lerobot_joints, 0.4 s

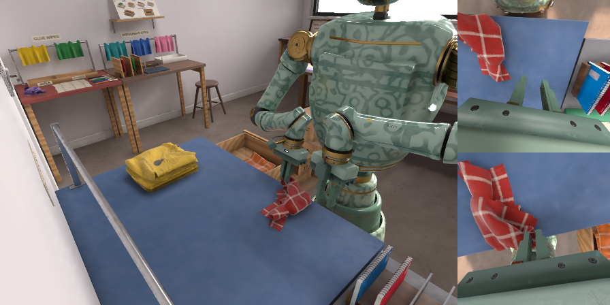R joints 24 27 -57 130 145 141 16, 312 -114 813, 19 -2 -98, -8 -100 1, 10. L joints 85 31 -96 116 100 -100 104, 411 90 895, 10 -1 -100, 24 97 1, 28. Torso joints 324. Base. Camera 971 353 1376, -57 -66 -50, -74 67 -4
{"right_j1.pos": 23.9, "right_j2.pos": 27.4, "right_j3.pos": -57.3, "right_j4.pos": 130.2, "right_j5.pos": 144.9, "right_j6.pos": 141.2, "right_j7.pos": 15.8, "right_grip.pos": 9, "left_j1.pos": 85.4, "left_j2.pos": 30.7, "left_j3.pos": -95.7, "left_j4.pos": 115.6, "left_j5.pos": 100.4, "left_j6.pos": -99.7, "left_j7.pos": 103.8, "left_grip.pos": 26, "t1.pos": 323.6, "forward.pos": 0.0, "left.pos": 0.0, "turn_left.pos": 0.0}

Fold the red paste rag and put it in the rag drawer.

{"right_j1.pos": 22.0, "right_j2.pos": 27.6, "right_j3.pos": -55.9, "right_j4.pos": 129.7, "right_j5.pos": 145.5, "right_j6.pos": 139.0, "right_j7.pos": 16.9, "right_grip.pos": 30, "left_j1.pos": 85.0, "left_j2.pos": 30.6, "left_j3.pos": -95.3, "left_j4.pos": 115.4, "left_j5.pos": 100.5, "left_j6.pos": -100.2, "left_j7.pos": 95.7, "left_grip.pos": 28, "t1.pos": 323.4, "forward.pos": -0.2, "left.pos": 0.0, "turn_left.pos": 0.0}
